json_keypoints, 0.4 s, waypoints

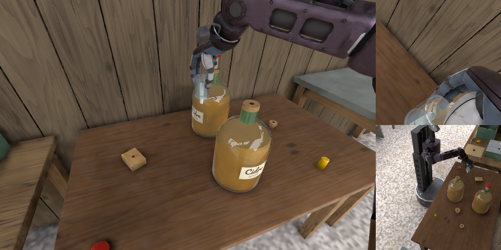R 560 -163 1055, 0 0 -100, 96 27 0, 33, tips 13 16 104, 20 62 105, 5 61 105, -8 36 47, -18 35 43. Base. Head -13 37. Camera 136 -23 1245, 78 -19 -60, -23 -97 0
{"arm": {"points": [559.7, -163.0, 1175.1, 534.5, -170.0, 1055.1, 585.7, -155.8, 1055.2], "thumb": [12.6, 15.8, 104.4], "index": [20.3, 62.0, 105.4], "middle": [5.4, 61.0, 105.2], "ring": [-8.1, 35.6, 47.1], "little": [-18.5, 35.2, 42.6]}, "base": [0.0, 0.0, 0.000], "head": [-0.235, 0.643]}

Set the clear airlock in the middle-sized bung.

{"arm": {"points": [509.4, -285.7, 1239.4, 490.9, -291.3, 1119.5, 527.8, -281.4, 1119.4], "thumb": [14.2, 31.6, 101.3], "index": [19.3, 54.0, 104.0], "middle": [5.3, 54.2, 103.3], "ring": [-8.2, 35.0, 47.4], "little": [-18.0, 34.5, 43.4]}, "base": [-0.2, 0.1, 0.000]}
